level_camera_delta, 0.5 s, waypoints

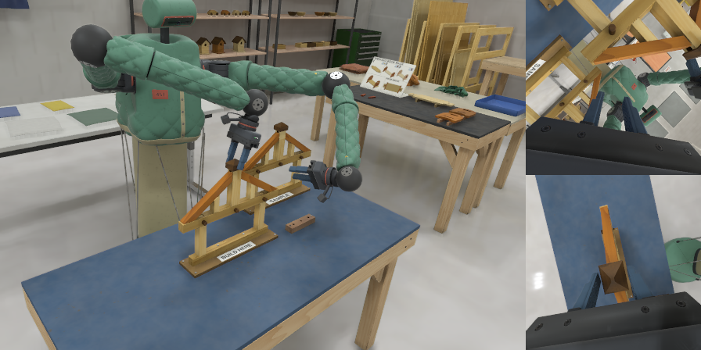R -49 559 1221, -24 94 -23, -67 1 74, 48. L 166 633 1334, -85 19 50, -41 -84 -37, 33. Base. Camera 1651, 3 44 90, 100 -8 0

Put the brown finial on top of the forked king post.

R506476506500500500500 L500500500 B500500500
